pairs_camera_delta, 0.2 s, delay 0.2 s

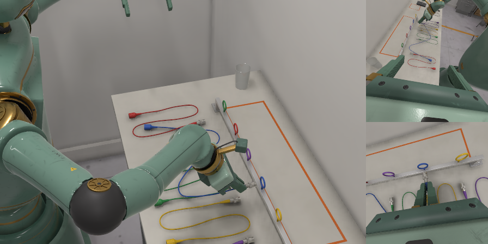R 134 150 1208, 58 49 65, 26 65 -72, 5. L -96 -318 1427, 22 95 -21, -97 18 -19, 110. Camera 997, -2 -75 -67

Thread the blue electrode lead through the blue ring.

R: position x=+21 y=-2 z=+8 rotation rx=+0.0 ry=+0.4 rz=+0.4 grip=-5 | L: position x=+0 y=+0 z=+0
